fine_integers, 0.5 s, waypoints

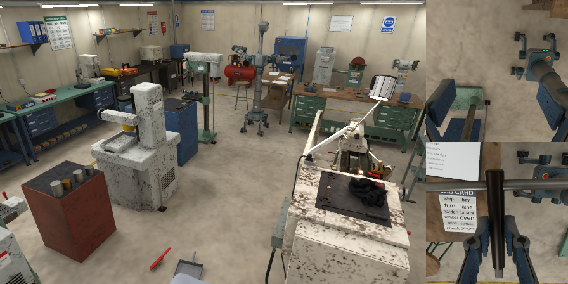R 471 -125 325, 0 0 -100, -100 -7 0, 18. L 400 428 423, 0 0 -100, 0 -100 0, 96. Base. Camera -4857 -1316 1443, 81 37 -46, 42 -91 0
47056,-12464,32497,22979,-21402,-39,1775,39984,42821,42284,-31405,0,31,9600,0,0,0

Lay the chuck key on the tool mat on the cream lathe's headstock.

47075,-12407,32595,22964,-21387,-5,0,40001,42879,42261,-31420,0,31,9600,-19,-1911,-1
